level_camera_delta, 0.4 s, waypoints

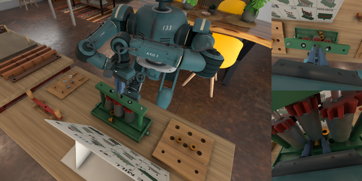R -46 625 451, -41 43 -81, -89 0 45, 28. L -49 454 443, -6 100 -8, -78 1 63, 10. Base. Camera 1475, 3 72 70, 100 -5 0

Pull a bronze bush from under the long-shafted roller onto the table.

R500500502500500500472 L500498502500499500490 B500500500
